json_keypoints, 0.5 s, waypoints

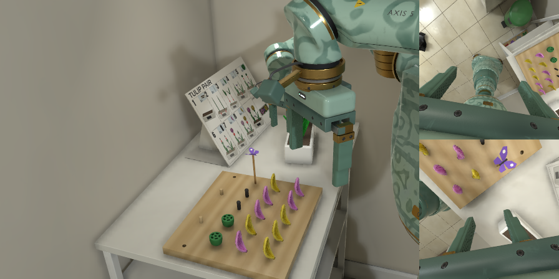R 204 -508 217, -2 0 -100, 36 -93 0, 52. L 446 64 471, 0 0 -100, 0 -100 0, 110. Base. Camera 756 550 817, -26 -85 -47, -94 34 -10
{"right": {"points": [206.1, -507.8, 336.9, 191.2, -474.7, 217.0, 216.7, -541.6, 216.8]}, "left": {"points": [446.0, 63.6, 591.1, 446.1, -1.3, 471.1, 445.9, 128.7, 471.2]}, "base": [0.0, 0.0, 0.000]}

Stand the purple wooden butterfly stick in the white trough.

{"right": {"points": [298.6, -522.2, 292.2, 271.5, -497.1, 172.5, 321.8, -548.1, 171.9]}, "left": {"points": [445.8, 64.0, 590.9, 445.7, -1.0, 470.9, 445.5, 129.0, 470.9]}, "base": [0.1, 0.1, 0.000]}
